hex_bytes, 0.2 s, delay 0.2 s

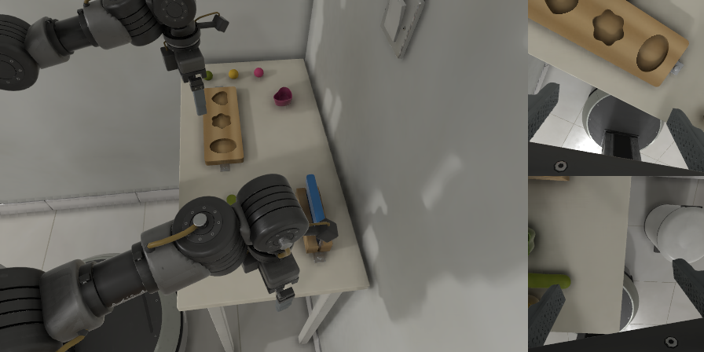R 20 586 209, 1 100 0, 39 0 -92, 110. L -143 531 594, 1 100 0, 39 0 -92, 110. Base. Camera 691, 2 82 57, 100 -2 0

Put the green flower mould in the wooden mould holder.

7FD80D8028008008000008048008038008008000009DB7F9792
